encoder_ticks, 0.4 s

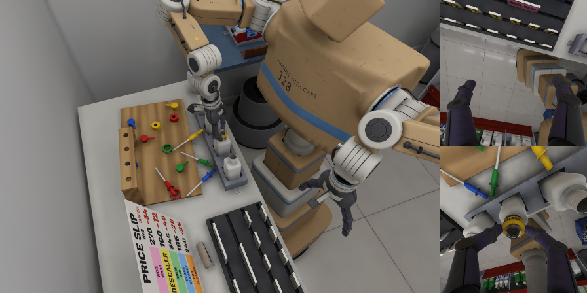R joints 108 25 -109 121 -62 14 -36, 287 -137 992, -14 16 -98, -73 -69 -1, 33, tips 0 -25 145, 0 24 146. L joints 148 45 -121 132 -73 37 -98, 283 294 1136, 0 0 -100, 0 -100 0, 126, tips 0 75 146, 0 -74 147. Torso joints 563. Base. Camera 680 399 1876, -33 -46 -83, -81 59 0
3276,2329,806,3429,1343,2208,1635,33,0,-25,145,0,24,146,3733,2557,673,3554,1216,2467,935,126,0,75,146,0,-74,147,563,0,0,2048

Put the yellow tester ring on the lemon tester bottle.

3257,2327,797,3425,1348,2186,1629,37,0,-29,146,0,28,146,3734,2557,673,3554,1216,2467,936,126,0,75,146,0,-74,147,563,0,0,2048
